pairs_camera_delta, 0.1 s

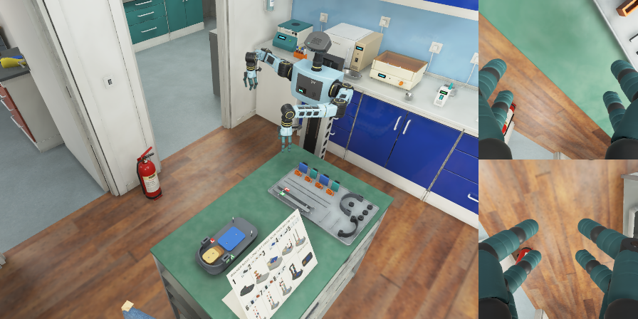R 81 -536 2289, 0 74 67, 53 57 -63, 37, tips 19 -26 131, 19 27 131, -19 27 131, -19 -27 131. L 264 -95 1837, 0 74 67, 8 67 -74, 100, tips 19 59 131, 19 -58 131, -19 -58 131, -19 58 131. Base. Camera 1314, -1 -74 -67

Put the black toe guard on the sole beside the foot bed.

R: position x=-1 y=+0 z=+1 grip=+1 thumb thumb_x=+0 thumb_y=-1 thumb_z=+0 index index_x=+0 index_y=+0 index_z=+0 middle middle_x=+0 middle_y=+0 middle_z=+0 ring ring_x=+0 ring_y=+0 ring_z=+0 | L: position x=+0 y=+0 z=+0 rotation rx=+0.0 ry=+0.0 rz=+0.0 thumb thumb_x=+0 thumb_y=+1 thumb_z=+0 index index_x=+0 index_y=-1 index_z=+0 middle middle_x=+0 middle_y=-1 middle_z=+0 ring ring_x=+0 ring_y=+1 ring_z=+0 | base forward=-9 left=+19 turn_left=+0.0
